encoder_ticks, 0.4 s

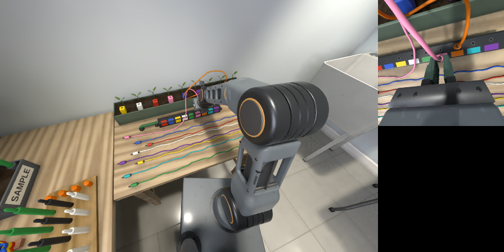R joints -13 13 116 8 21 -11, 529 119 96, 48 16 -86, 31 -95 0, 13. Torso joints 343. Base. Head 1 53. Camera 14 168 603, 60 1 -80, 2 -100 0
1898,2197,3372,2135,2282,1918,13,343,0,0,2048,2059,2650

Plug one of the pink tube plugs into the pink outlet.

1892,2246,3353,2120,2248,1933,0,343,0,0,2048,2059,2650
